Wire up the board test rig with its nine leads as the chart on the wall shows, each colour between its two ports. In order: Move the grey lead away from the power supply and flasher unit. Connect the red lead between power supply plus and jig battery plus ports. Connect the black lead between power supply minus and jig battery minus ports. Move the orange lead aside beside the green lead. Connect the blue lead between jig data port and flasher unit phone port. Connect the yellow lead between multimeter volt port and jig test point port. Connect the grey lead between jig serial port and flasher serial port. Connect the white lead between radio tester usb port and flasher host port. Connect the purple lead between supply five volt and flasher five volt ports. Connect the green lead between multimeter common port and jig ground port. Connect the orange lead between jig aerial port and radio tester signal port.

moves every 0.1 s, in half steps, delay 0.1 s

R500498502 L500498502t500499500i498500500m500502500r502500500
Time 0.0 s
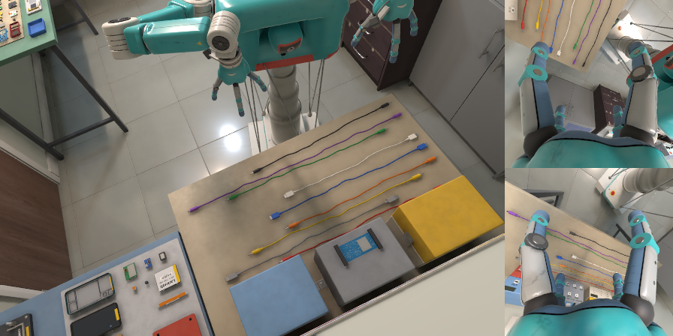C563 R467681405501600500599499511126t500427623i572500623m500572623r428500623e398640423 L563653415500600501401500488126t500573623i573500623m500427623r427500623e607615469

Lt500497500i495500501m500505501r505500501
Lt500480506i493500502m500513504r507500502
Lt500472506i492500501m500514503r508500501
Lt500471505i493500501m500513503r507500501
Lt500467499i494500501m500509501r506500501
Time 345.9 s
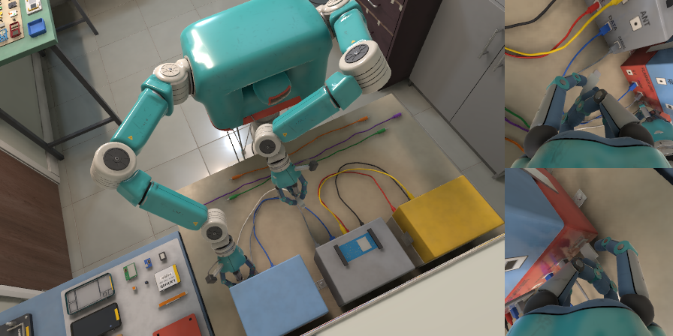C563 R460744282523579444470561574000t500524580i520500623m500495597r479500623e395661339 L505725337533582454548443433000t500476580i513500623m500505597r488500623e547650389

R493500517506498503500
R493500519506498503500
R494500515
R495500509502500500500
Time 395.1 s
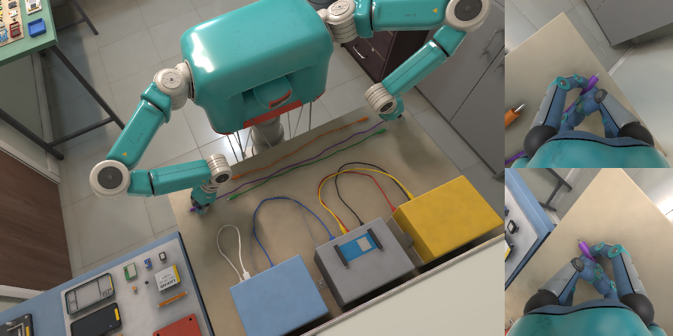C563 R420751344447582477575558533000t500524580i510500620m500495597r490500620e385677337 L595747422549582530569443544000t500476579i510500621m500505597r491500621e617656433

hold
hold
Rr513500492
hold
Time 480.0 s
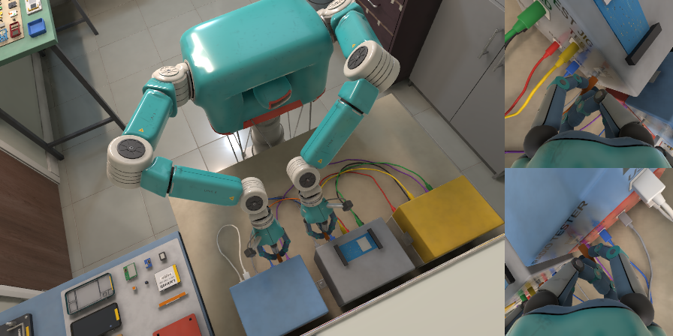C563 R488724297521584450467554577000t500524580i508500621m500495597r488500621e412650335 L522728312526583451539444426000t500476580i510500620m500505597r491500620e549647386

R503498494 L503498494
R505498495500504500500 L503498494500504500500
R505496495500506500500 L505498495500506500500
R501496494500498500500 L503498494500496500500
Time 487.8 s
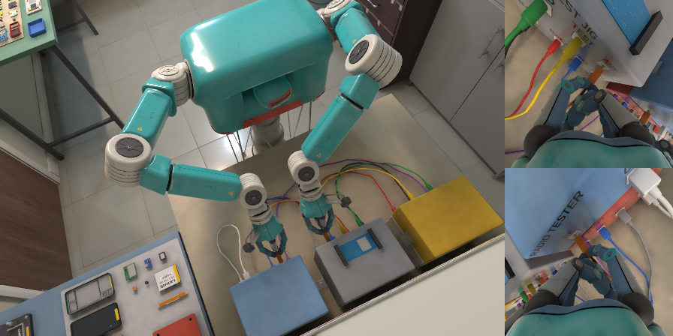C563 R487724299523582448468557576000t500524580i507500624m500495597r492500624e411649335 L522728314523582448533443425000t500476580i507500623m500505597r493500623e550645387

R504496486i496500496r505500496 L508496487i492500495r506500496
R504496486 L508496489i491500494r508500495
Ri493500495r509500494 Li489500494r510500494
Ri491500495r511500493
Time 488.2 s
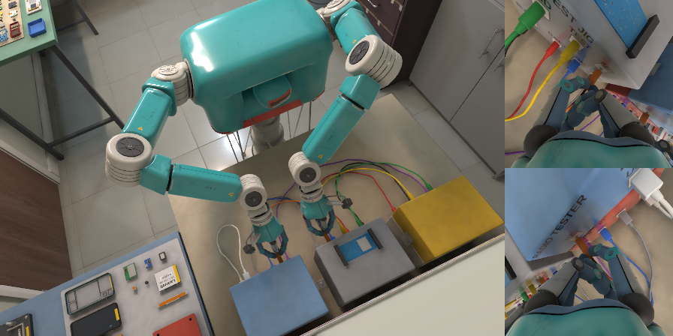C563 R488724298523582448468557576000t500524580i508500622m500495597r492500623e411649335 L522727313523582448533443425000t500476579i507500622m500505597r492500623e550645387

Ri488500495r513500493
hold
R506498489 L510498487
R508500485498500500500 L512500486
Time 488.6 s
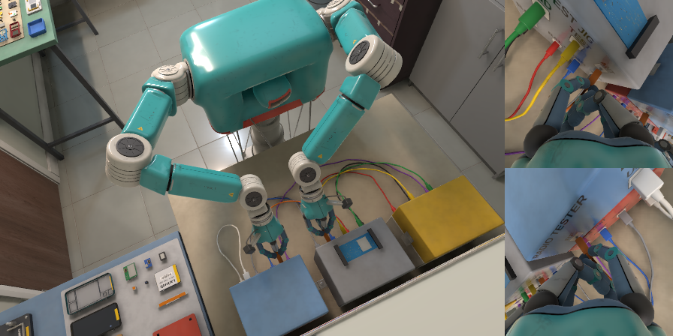C563 R488724298523582448468557576000t500524580i508500623m500495597r492500622e411649335 L522727313523582448533443425000t500476580i507500622m500505597r493500622e550645387

R507500483i497500499r504500499 L511502483
R505500481i495500498r506500499 L509502481
R503500480i493500497r509500498 L507500481i498500499r503500499
R503498482i491500496 Li496500499r505500499
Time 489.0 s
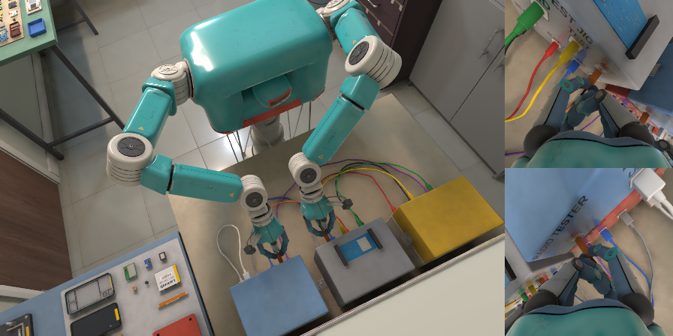C563 R488724297523582448468557576000t500524580i508500623m500495597r491500624e412650335 L522728313523582448533443425000t500476580i507500622m500505597r493500622e550646386

Ri488500495r512500495 L509498483i494500499r507500499
R504498486i487500493r514500492 L511498483i492500498r507500499
Li491500497r508500498
L513500484i489500495r509500496
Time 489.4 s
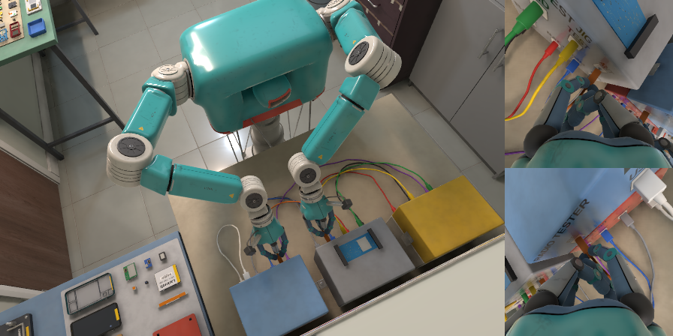C563 R488724297523582448468557576000t500524579i508500624m500495597r492500624e412650335 L522727313523582448533443425000t500476580i507500624m500505597r494500624e550646386

Ri496500497r503500497
Ri494500496
R504498488i493500495
R503498492i491500494r507500495
R502498498i489500493r511500493
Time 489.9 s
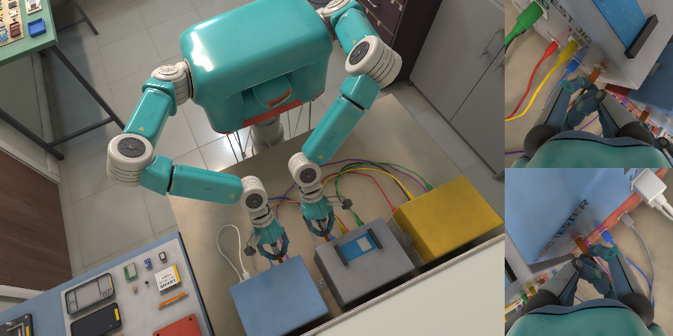C563 R488724297523582448468557576000t500524580i507500623m500495597r491500623e412650335 L522727313523582448533443425000t500476580i507500624m500505597r494500624e550646386

R500496500i487500493r514500492
R500496502
R500498502
hold
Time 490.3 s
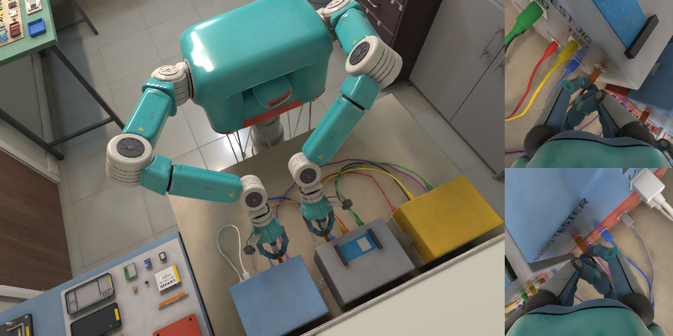C563 R488723297523582447468558575000t500524580i507500623m500495597r492500623e411650335 L522727313523582448533443424000t500476580i507500624m500505597r494500624e550646387

hold
Ri507500500r493500500
hold
Ri507500500r493500500
Ri507500500r494500500
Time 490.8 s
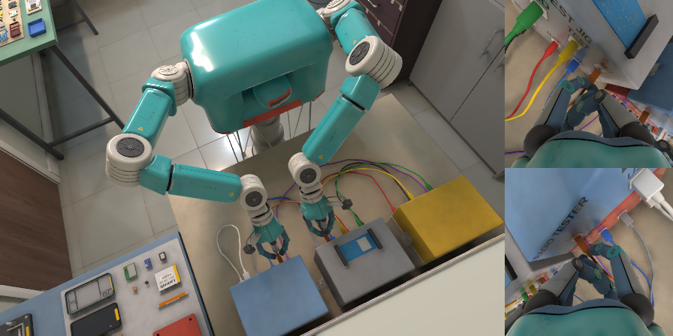C563 R488723298523582447468558575000t500524580i511500622m500495597r488500622e411649335 L522727313523582448533443424000t500476580i507500624m500505597r494500624e550646387

Ri502500500r499500500
hold
Ri499500501r502500501
hold
hold
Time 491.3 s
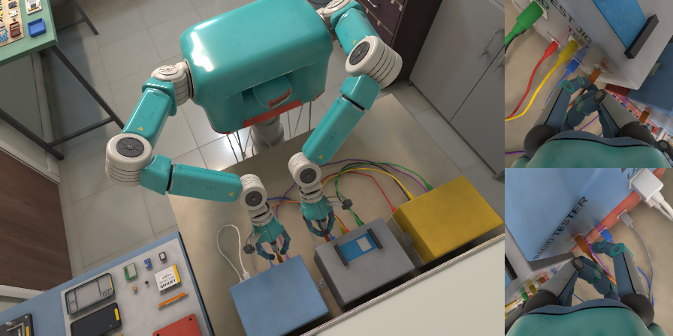C563 R488723298523582447468558575000t500524580i515500623m500495597r486500623e411649335 L522727313523582448533443424000t500476580i507500624m500505597r494500624e550646387

Ri499500500
hold
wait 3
R503500496
R503502494
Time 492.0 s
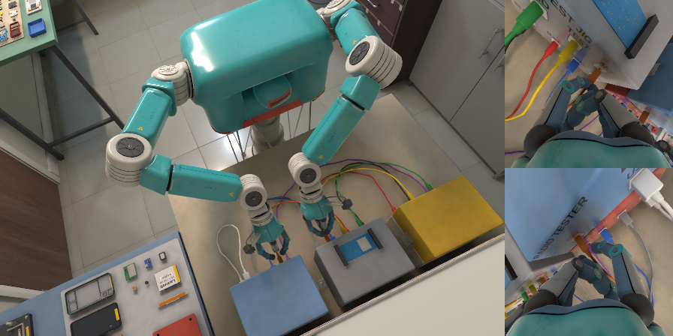C563 R488723298523582447468558575000t500524580i514500623m500495597r486500623e411649335 L522727313523582448533443424000t500476580i507500624m500505597r494500624e550646387

hold
hold
hold
L513502484
L513504484
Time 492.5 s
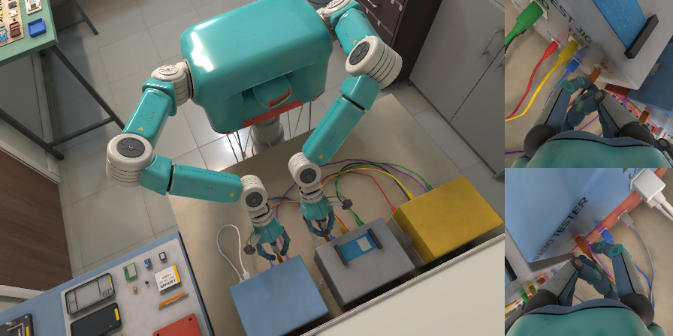C563 R488724298523582447468558575000t500524579i514500623m500495597r486500623e412650335 L522727313523582448533443424000t500476580i507500624m500505597r494500624e550646387

L514502486
L514500486
L512498486
L510496485
L509498483
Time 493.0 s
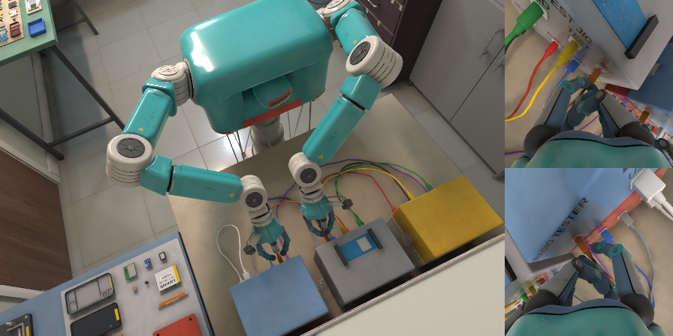C563 R488724297523582447468558575000t500524580i514500623m500495597r486500623e412650335 L522727313523582448533443424000t500476580i507500624m500505597r494500624e551646387

L507502483
L508504485
L509504491
L509502491
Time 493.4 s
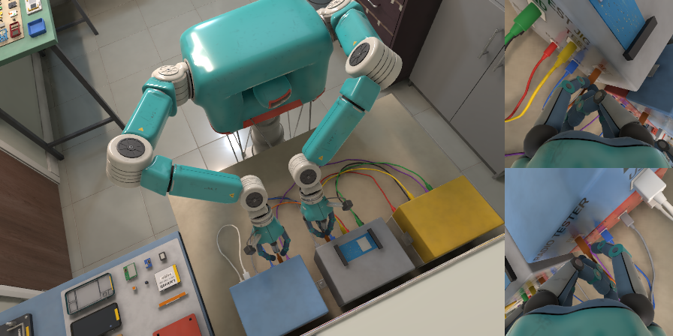C563 R488724297523582447468558575000t500524580i514500623m500495597r486500623e412650335 L522727312523582448533443425000t500476580i507500624m500505597r494500624e550646386

L509500491
hold
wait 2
L508504489
L510506489
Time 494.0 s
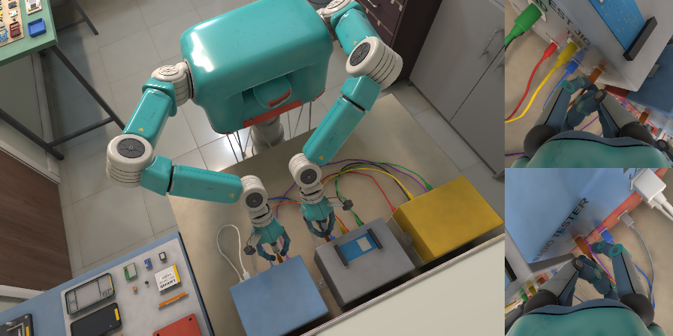C563 R488724297523582447468558575000t500524580i514500623m500495597r486500623e412650335 L522727312523582448533443425000t500476580i507500624m500505597r494500624e551646386

L512502490
L514498488
L512496488
L508496487
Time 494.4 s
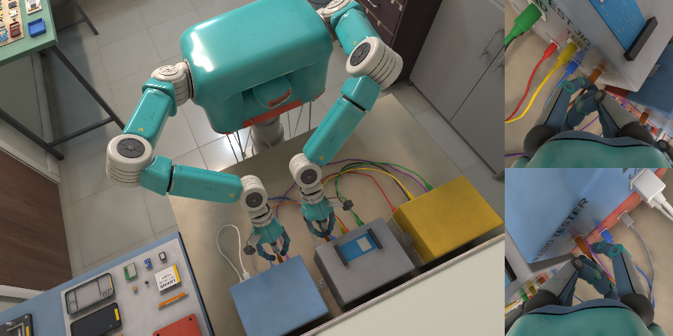C563 R488724297523582447468558575000t500524580i514500623m500495597r486500623e412650335 L522727312523582448533443425000t500476580i507500624m500505597r494500624e551646386

L504498486
L502502486
L506506487
L510508487
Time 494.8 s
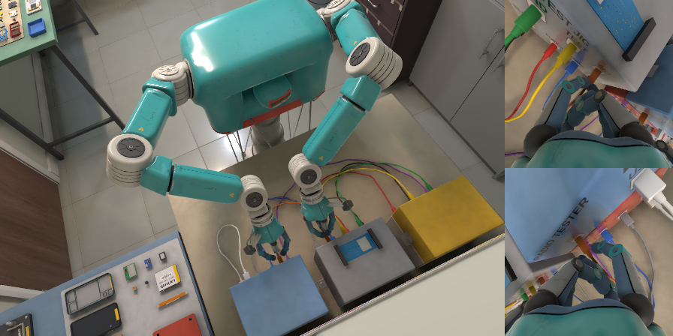C563 R488724297523582447468558575000t500524580i514500623m500495597r486500623e412650335 L522727312523582448533443425000t500476580i507500624m500505597r494500624e550646386

L510504487
L510502487
L510500487
hold
hold
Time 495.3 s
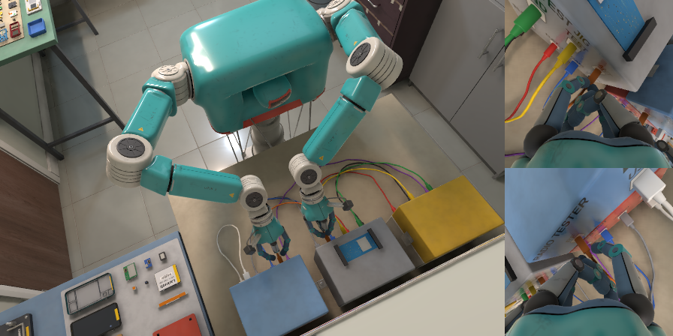C563 R488724297523582447468558575000t500524580i514500623m500495597r486500623e412650335 L522727312523582448533443425000t500476580i507500624m500505597r494500624e551646386

hold
L507500493
L505500497
L502498500
L500498502
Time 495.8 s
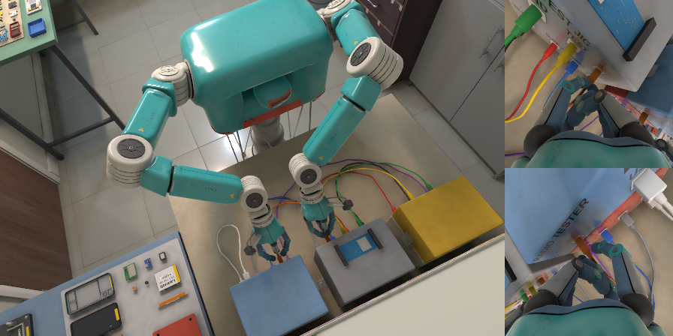C563 R488724297523582447468557575000t500524580i514500623m500495597r486500623e412650335 L522727312523582448533443425000t500476580i507500624m500505597r494500624e551646386

R500498500 Li498500497r501500498e496498501
L500500502r498500499
Li499500498r496500500
Li496500497r498500499
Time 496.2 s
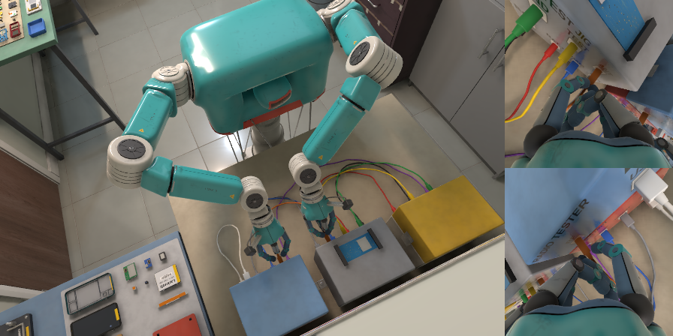C563 R488724297523582447468557575000t500524580i514500623m500495597r486500623e412650335 L522727312524582448533443425000t500476579i507500623m500505597r493500623e550645387

Li494500496r501500497
Li493500496r504500497
hold
L496498501
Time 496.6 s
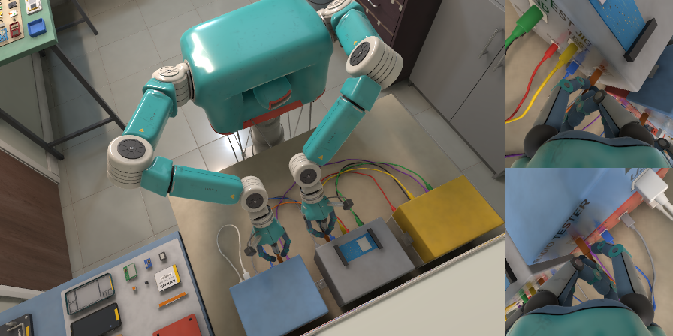C563 R488724297523582447468557575000t500524579i514500623m500495597r486500623e412650335 L522727312524582448533443425000t500476580i506500622m500505597r491500622e550645387

hold
Li498500500r504500500
Li497500500r507500499
L498498502i495500500r507500499
Li507500500r496500499
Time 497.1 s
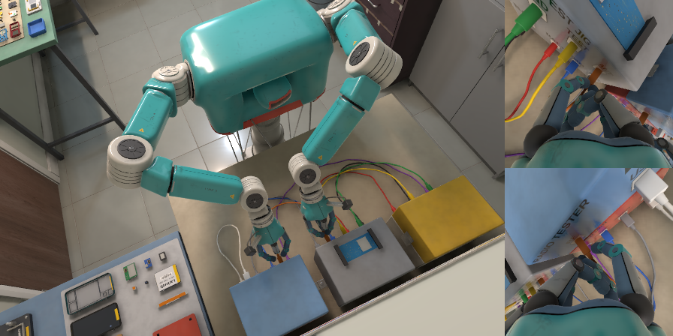C563 R488724297523582447468557575000t500524580i514500623m500495597r486500623e412650335 L522727312524582448533442425000t500476579i508500623m500505597r493500623e550645387

Li507500500r493500500
hold
Li507500500r493500500
Li502500499r497500500
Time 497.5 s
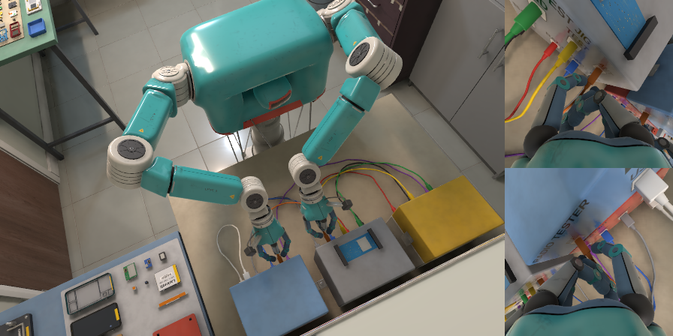C563 R488724297523582447468557575000t500524579i514500623m500495597r486500623e412650335 L522728312523582448533443425000t500476580i513500623m500505597r488500623e550645387

Li500500499
Li498500500r500500501
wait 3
R494488515 L491484521
R488478528 L483470544
